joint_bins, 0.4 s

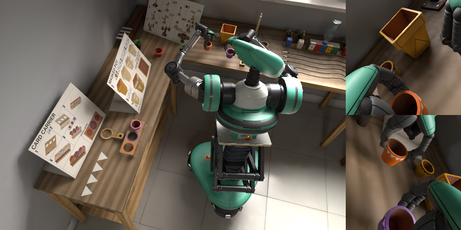R joints 81 18 -53 93 50 -82 18, 605 32 842, 1 -1 -100, 77 64 0, 52, tips 16 12 124, 24 78 126, 6 79 125, -10 42 56, -22 42 51. L joints 84 43 -52 88 66 -73 7, 670 182 845, 0 0 -100, -88 48 0, 52, tips 15 -12 124, 24 -78 125, 6 -79 125, -10 -42 56, -22 -42 51. Torso joints 114. Base. Camera -815 358 2153, 56 3 -83, 4 -100 0

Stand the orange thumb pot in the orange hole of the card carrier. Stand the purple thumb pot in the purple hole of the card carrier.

143 90 119 109 120 121 141 100 128 128 128 128 128 128 128 128 128 128 128 128 128 128 128 124 174 145 178 157 115 132 98 128 128 128 128 128 128 128 128 128 127 127 128 128 128 128 128 128 128 128
